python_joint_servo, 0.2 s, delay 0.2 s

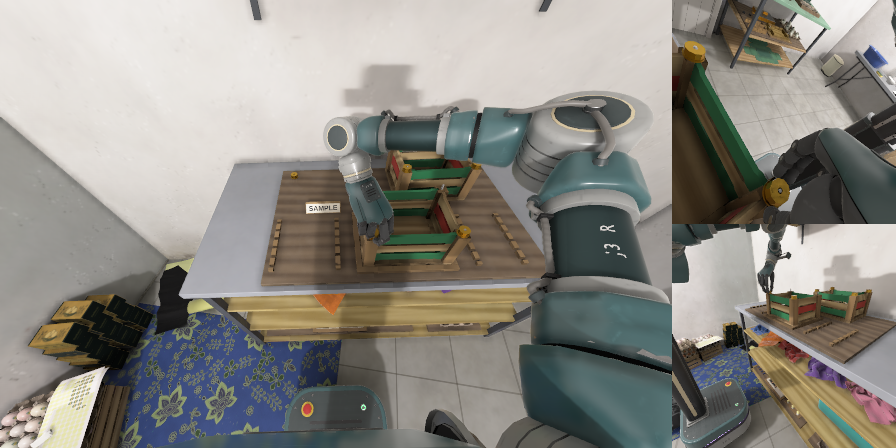R joints 103 26 -110 90 122 -108 -146, 453 -116 967, 0 0 -100, -88 -47 0, 31, tips 15 24 125, 24 69 126, 7 70 125, -10 40 66, -22 39 60. Torso joints 674. Base. Camera 130 -28 1392, 63 0 -77, -2 -100 -2
arm.servo_j([1.794, 0.449, -1.921, 1.579, 2.121, -1.881, -2.549])
arm.gripper.move(0.031)
arm.move_thumb(0.015, 0.024, 0.125)
arm.move_index(0.024, 0.069, 0.126)
arm.move_middle(0.007, 0.070, 0.125)
arm.move_ring(-0.010, 0.040, 0.066)
arm.move_little(-0.022, 0.039, 0.060)
torso.move(0.674)
base.move(0.000, 0.000, 0.000)

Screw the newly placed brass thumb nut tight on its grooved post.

arm.servo_j([1.791, 0.447, -1.918, 1.585, 2.108, -1.887, -2.567])
arm.gripper.move(0.025)
arm.move_thumb(0.015, 0.028, 0.124)
arm.move_index(0.024, 0.065, 0.125)
arm.move_middle(0.007, 0.067, 0.125)
arm.move_ring(-0.010, 0.040, 0.065)
arm.move_little(-0.021, 0.039, 0.060)
